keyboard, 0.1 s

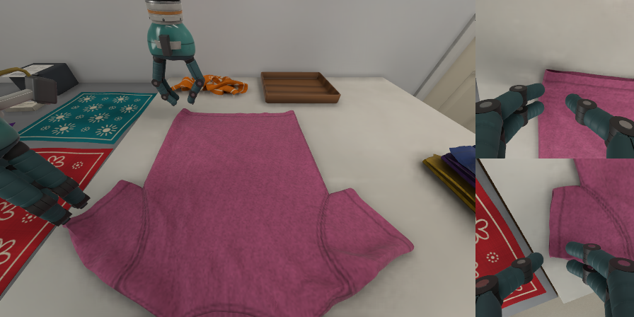R -233 193 114, 4 100 -1, 93 -4 -37, 25, tips 0 -22 145, 12 20 147, -12 21 147. L -137 190 403, -5 100 2, 100 5 -1, 23, tips 0 21 146, 12 -19 147, -12 -19 147. Base. Head 0 45. Camera 1048, 0 71 71, 100 0 0

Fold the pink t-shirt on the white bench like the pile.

R> d4 f3 e1 x1 L> f3 s1 x1 thumb 0 -1 0
